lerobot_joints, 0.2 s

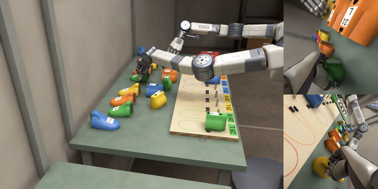R joints 81 15 -70 41 105 -73 -93, 721 -69 47, 33 8 -94, -28 96 -2, 24, tips 15 27 124, 21 66 126, 4 66 126, -13 64 122, -28 67 110. L joints 74 22 -63 40 86 -50 -72, 806 204 2, 44 16 -88, -35 94 0, 68, tips 15 -4 124, 21 -87 126, 4 -86 126, -13 -81 121, -27 -81 111. Torso joints 633. Base. Camera 51 1364 585, 48 -75 -45, -85 -53 -2
{"right_j1.pos": 80.6, "right_j2.pos": 14.9, "right_j3.pos": -69.8, "right_j4.pos": 41.4, "right_j5.pos": 105.3, "right_j6.pos": -73.3, "right_j7.pos": -92.8, "right_grip.pos": 25, "right_thumb_x.pos": 15.0, "right_thumb_y.pos": 27.1, "right_thumb_z.pos": 124.4, "right_index_x.pos": 21.1, "right_index_y.pos": 65.9, "right_index_z.pos": 126.1, "right_middle_x.pos": 4.4, "right_middle_y.pos": 65.8, "right_middle_z.pos": 126.0, "right_ring_x.pos": -12.7, "right_ring_y.pos": 64.0, "right_ring_z.pos": 121.8, "right_little_x.pos": -27.7, "right_little_y.pos": 66.6, "right_little_z.pos": 109.6, "left_j1.pos": 73.7, "left_j2.pos": 21.9, "left_j3.pos": -63.1, "left_j4.pos": 39.9, "left_j5.pos": 86.2, "left_j6.pos": -50.3, "left_j7.pos": -72.2, "left_grip.pos": 71, "left_thumb_x.pos": 14.8, "left_thumb_y.pos": -3.6, "left_thumb_z.pos": 124.4, "left_index_x.pos": 21.0, "left_index_y.pos": -86.8, "left_index_z.pos": 125.7, "left_middle_x.pos": 3.9, "left_middle_y.pos": -86.0, "left_middle_z.pos": 125.9, "left_ring_x.pos": -12.8, "left_ring_y.pos": -81.4, "left_ring_z.pos": 121.4, "left_little_x.pos": -26.8, "left_little_y.pos": -81.5, "left_little_z.pos": 110.6, "t1.pos": 633.4, "forward.pos": 0.0, "left.pos": 0.0, "turn_left.pos": 0.0}

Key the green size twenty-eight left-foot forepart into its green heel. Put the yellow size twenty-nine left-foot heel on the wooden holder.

{"right_j1.pos": 80.5, "right_j2.pos": 14.9, "right_j3.pos": -69.8, "right_j4.pos": 41.4, "right_j5.pos": 105.3, "right_j6.pos": -73.3, "right_j7.pos": -92.8, "right_grip.pos": 7, "right_thumb_x.pos": 19.1, "right_thumb_y.pos": 58.9, "right_thumb_z.pos": 110.3, "right_index_x.pos": 20.1, "right_index_y.pos": 51.1, "right_index_z.pos": 120.0, "right_middle_x.pos": 4.4, "right_middle_y.pos": 62.1, "right_middle_z.pos": 122.4, "right_ring_x.pos": -12.7, "right_ring_y.pos": 64.7, "right_ring_z.pos": 121.8, "right_little_x.pos": -27.7, "right_little_y.pos": 68.0, "right_little_z.pos": 109.6, "left_j1.pos": 73.7, "left_j2.pos": 22.0, "left_j3.pos": -63.1, "left_j4.pos": 40.0, "left_j5.pos": 86.2, "left_j6.pos": -50.3, "left_j7.pos": -72.2, "left_grip.pos": 54, "left_thumb_x.pos": 16.8, "left_thumb_y.pos": -36.2, "left_thumb_z.pos": 120.9, "left_index_x.pos": 20.5, "left_index_y.pos": -74.1, "left_index_z.pos": 125.2, "left_middle_x.pos": 4.0, "left_middle_y.pos": -80.3, "left_middle_z.pos": 124.4, "left_ring_x.pos": -12.8, "left_ring_y.pos": -83.8, "left_ring_z.pos": 121.4, "left_little_x.pos": -27.9, "left_little_y.pos": -85.7, "left_little_z.pos": 109.2, "t1.pos": 633.4, "forward.pos": -0.1, "left.pos": 0.2, "turn_left.pos": 0.0}
